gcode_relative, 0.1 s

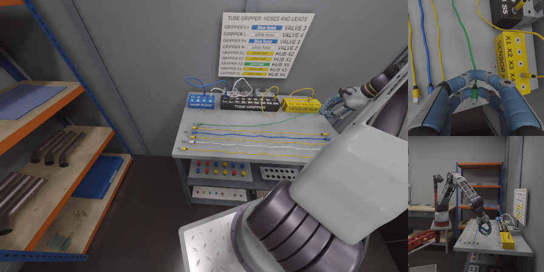R 615 -557 90, 39 16 -91, 85 -44 29, 0, tips 19 -5 146, 18 5 145, -18 8 145, -18 -14 145. Camera 287 166 500, 64 -20 -74, -30 -95 0

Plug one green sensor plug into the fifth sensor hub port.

G91 G1 X5.2 Y-6.2 Z7.5 A2.7 B-5.8 C-1.4 S0.0
